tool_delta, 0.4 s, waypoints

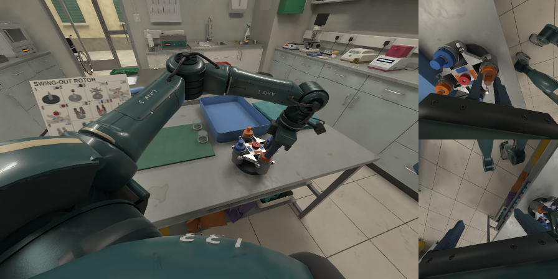R 351 155 86, 0 100 0, -82 0 57, 110. L 208 350 341, -17 98 8, -37 1 -93, 25. Base. Head 35 41. Camera 487, 0 66 76, 100 0 0

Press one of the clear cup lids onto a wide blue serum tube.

L498500490 B500500500 E500500
